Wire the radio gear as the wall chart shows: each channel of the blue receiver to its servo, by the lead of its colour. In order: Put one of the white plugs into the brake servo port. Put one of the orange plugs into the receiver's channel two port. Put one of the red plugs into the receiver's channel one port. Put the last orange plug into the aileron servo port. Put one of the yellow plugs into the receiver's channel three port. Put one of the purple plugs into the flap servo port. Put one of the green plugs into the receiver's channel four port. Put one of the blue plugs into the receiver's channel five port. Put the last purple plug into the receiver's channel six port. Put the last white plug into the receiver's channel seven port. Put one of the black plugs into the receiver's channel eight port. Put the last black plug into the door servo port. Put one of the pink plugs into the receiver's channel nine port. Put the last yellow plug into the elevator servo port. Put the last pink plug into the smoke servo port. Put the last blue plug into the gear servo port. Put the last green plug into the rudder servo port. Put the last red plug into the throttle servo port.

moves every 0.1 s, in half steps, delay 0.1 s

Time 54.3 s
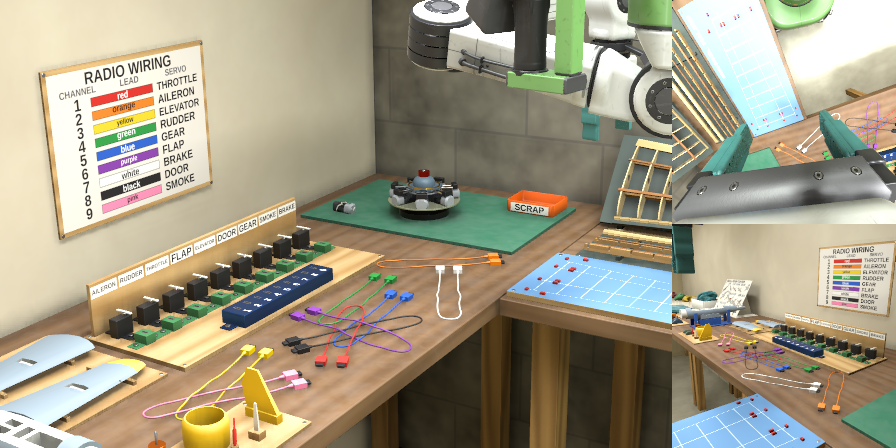C517 R615601694500600500428500431094e539551664

hold
B502500501
B506502502
B511504504
B516505507
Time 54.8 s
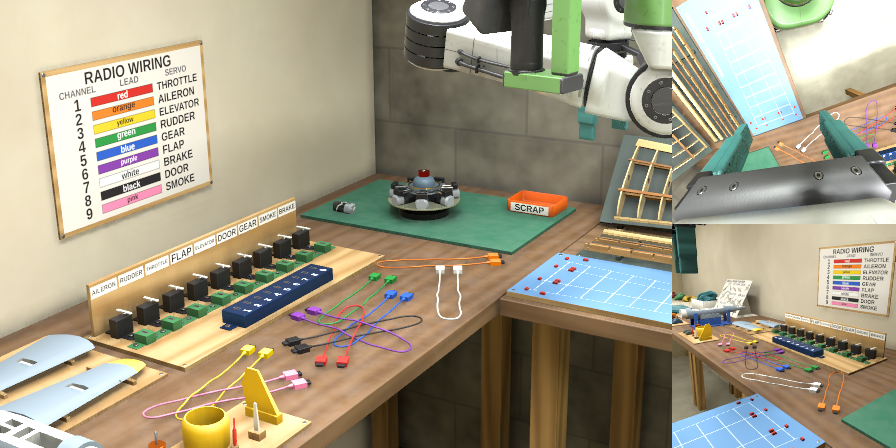C517 R613601695500600500428500430094e537551664

B521506509
B526507510
B530509512
R500500500 B533510513
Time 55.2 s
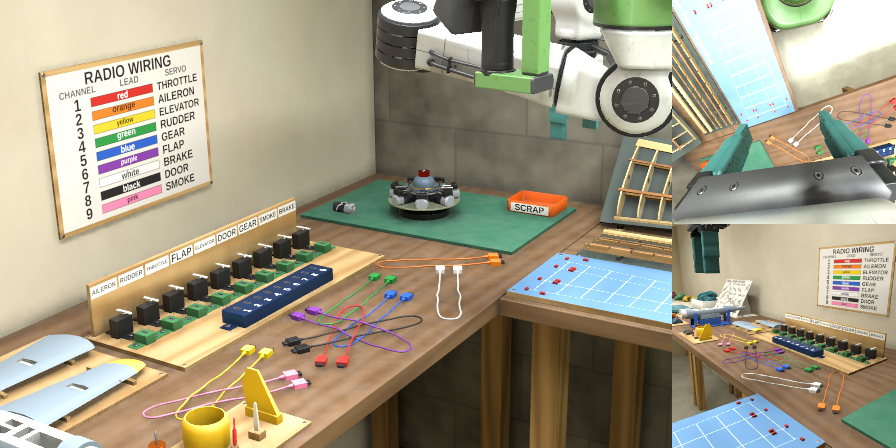C517 R600601698500600500430500428094e526551665

B535511514
B536511514
B536511514
B535511514
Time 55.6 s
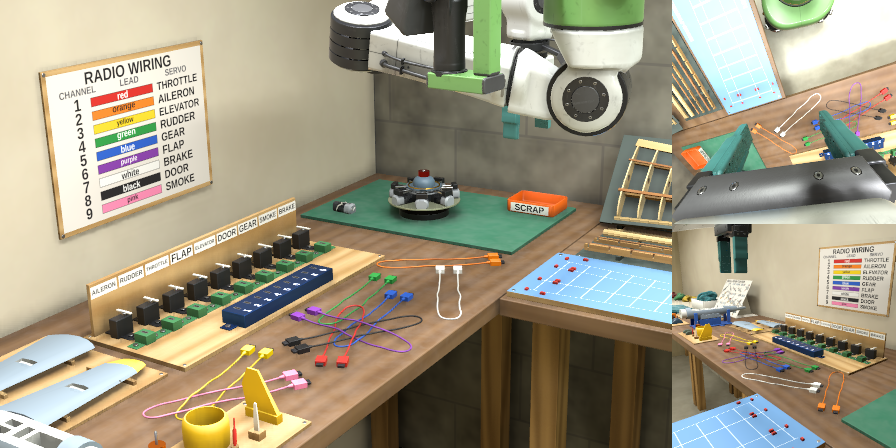C517 R576601703500600500434500425094e503551666

B534510514
B532510513
B528509511
B524507510
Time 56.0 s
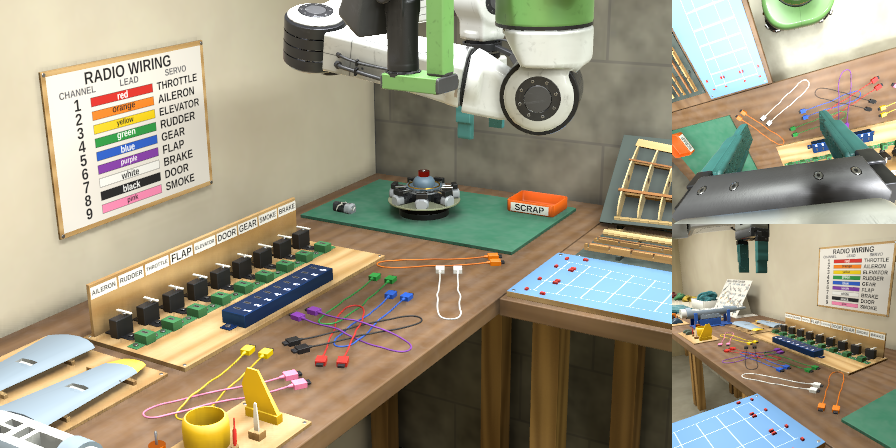C517 R560601706500600500437500423094e489551667

B519505508
B514504505
B509503503
hold
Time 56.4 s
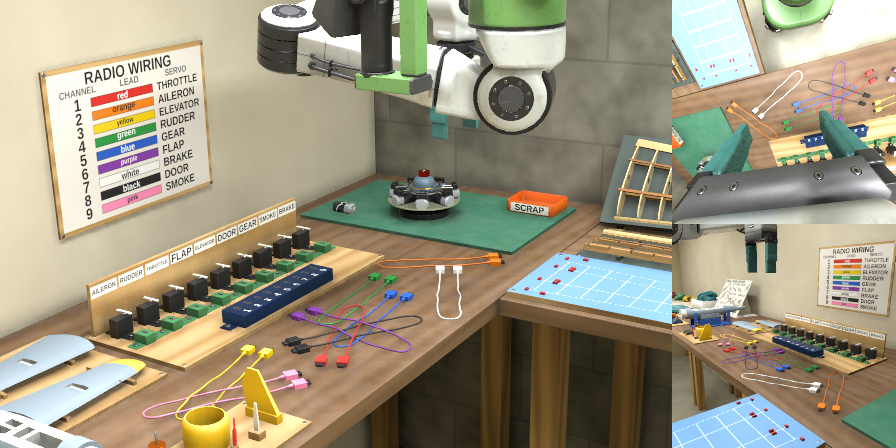C517 R550601707500600500438500421094e479551667

hold
hold
hold
R500492515504502495500
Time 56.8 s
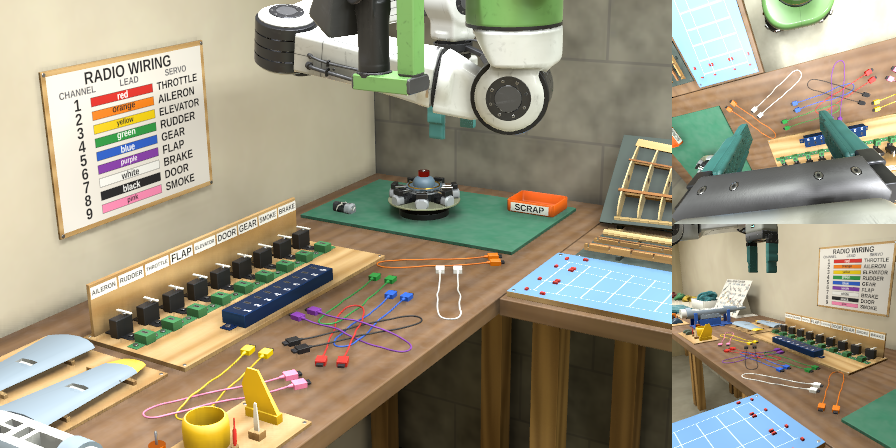C517 R549601707500600500438500421094e478551667

R500482534509504490500
R496466560518504483500
R492450581527506475500
R483434595535508467500
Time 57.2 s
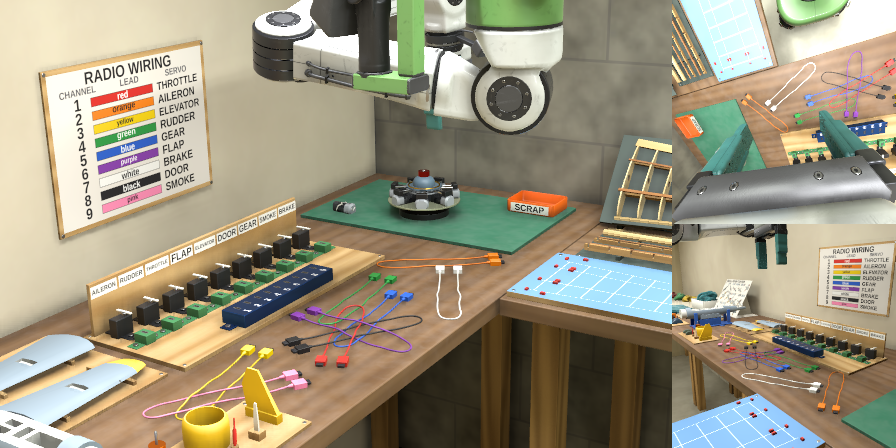C517 R549596717510599510437514424094e477554665

R476422604541510462500
R464416602545512462500e488562477
R455412597547510462500
R449412589552508462500
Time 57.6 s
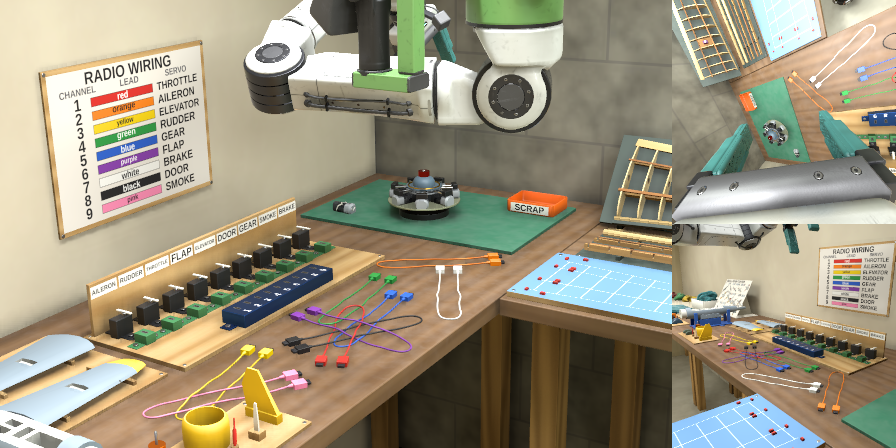C517 R542579739538585536441553439094e474566661

R445416583554508460500
R439418575558506461500
R438422573560504462500e518594510
R437428568564500461500
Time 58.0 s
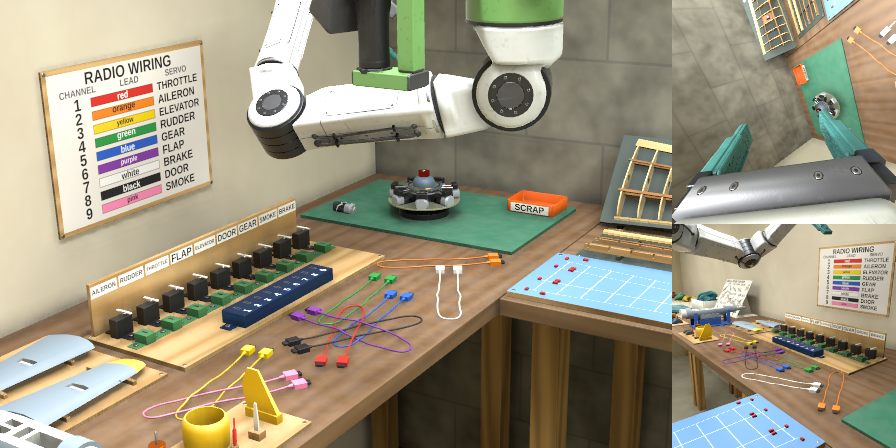C517 R530561756561550561458586471094e476584661

R436434566566496462500
R437442562566490462500
R439450561565484459500
R442458558563476459500
